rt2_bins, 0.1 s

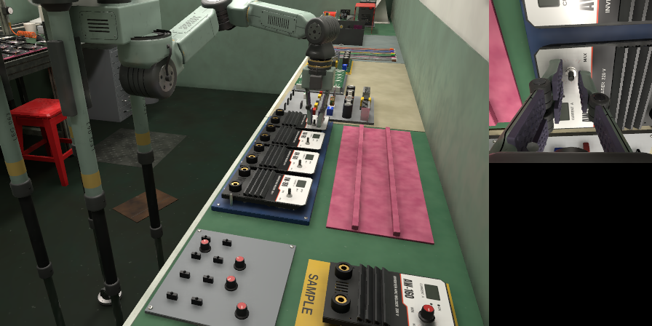R 640 187 853, 0 0 -100, -100 7 0, 17. Base. Camera 735 -927 1264, -24 86 -45, 96 26 0

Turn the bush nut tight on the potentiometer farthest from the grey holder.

0 128 128 128 128 128 133 219 128 128 128
